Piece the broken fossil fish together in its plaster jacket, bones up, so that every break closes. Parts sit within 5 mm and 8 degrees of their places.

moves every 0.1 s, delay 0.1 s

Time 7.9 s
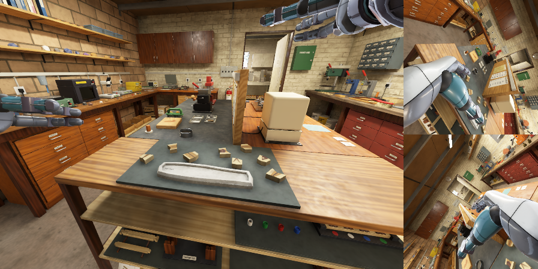C523 R552470352446505584584501554119t521486652i530630654m506630655e640546279 L428515323588513546547465419119t521513652i530370654m506370654e346598244

hold
R500498500 L500499500
R500495499e491506508 L500495500e498494497
R500490499e484509513 L500490499e497488494
R499486499e482506513 L499486499e497483493
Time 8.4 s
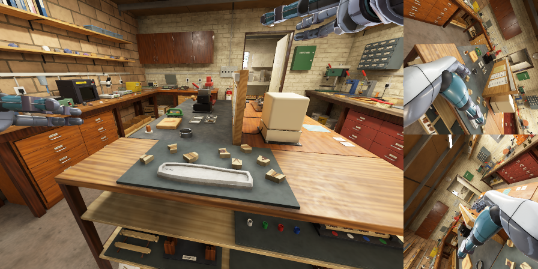C523 R552469352446505584584501554119t521486652i530630654m506630655e638548280 L428514323588513546547465419119t521513652i530370654m506370654e346599244

R499482499e483500511 L499483499e497481494
R500479499e483496510 L500479500e497477495
R500476500e482492509 L500476500e496473495
R500472500501501500500e481489510 L500472500e495469496
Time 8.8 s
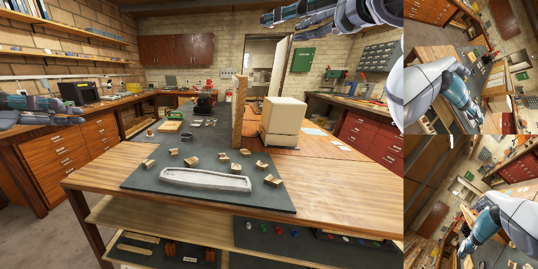C523 R552469354446505584584501554119t521486652i530630654m506630655e631557287 L428514325588513546547465419119t521513652i530370654m506370654e345598244

R500470500e481487510 L500470499501500500500e494467497
R499474500e485486507 L500474499e496472497
R499477500e488487505 L500478500e498477498
R500480500e490487503 L500480500e499479498
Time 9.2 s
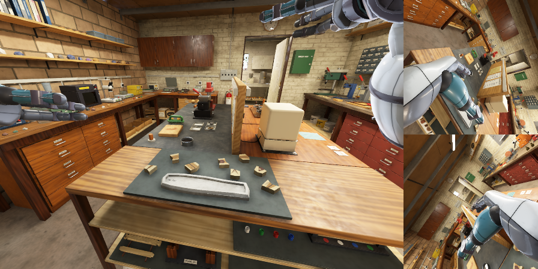C523 R553467356446505584584500554119t521486652i530630654m506630655e624561294 L429513327588513546547466419119t521513652i530370654m506370654e343595245

R500479500e490487503 L500479500e499477498
R500479500e491487502 L500479500e500478498
R500478499e490485502 L500478500e500477499
R500477500500500500500e490485502 L500477500e499476499
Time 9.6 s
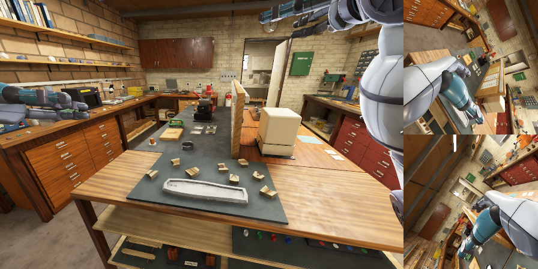C523 R553467358446504584584500554119t521486652i530630654m506630655e620564297 L429513329588513546547466419119t521513652i530370654m506370654e342594246

R500477499e490484502 L500477499e499477498
R499476499e490483501 L500477499e499477498
R500476499e490482501 L500477499e500476498
R500475499e489482501 L500475500e499475498
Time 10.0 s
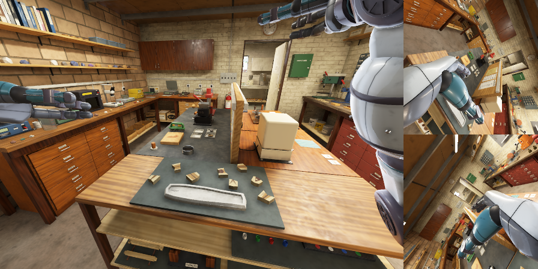C523 R553467360446504584584500554119t521486652i530630654m506630655e616567300 L429513331588513546547466419119t521513652i530370654m506370654e343594248

R500477499501500500500e490483499 L500477500e501478498
R500477500e491483498 L500477499e501478497
R500477500e490482498 L500477499e501478497
R499476499e489481498 L500476499501500500500e501477497
